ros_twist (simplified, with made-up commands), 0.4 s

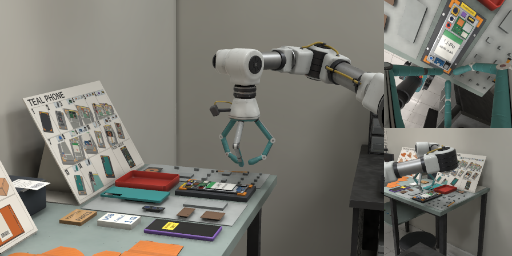R 492 -171 54, 0 0 -100, -1 -100 0, 27, tips 0 -20 168, 17 10 168, -17 10 168. Base. Camera 153 1343 476, 30 -94 -19, -95 -30 0

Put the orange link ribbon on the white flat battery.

twist: {linear: {x: 0.001, y: -0.001, z: 0.002}, angular: {x: 0.00, y: 0.00, z: 0.00}}
gripper: {position: 0.029}
thumb: {thumb_x: 0.000, thumb_y: -0.007, thumb_z: 0.007}
index: {index_x: 0.006, index_y: 0.002, index_z: 0.008}
middle: {middle_x: -0.004, middle_y: 0.001, middle_z: 0.007}
cmd_vel: {linear: {x: 0.000, y: 0.000}, angular: {z: 0.000}}
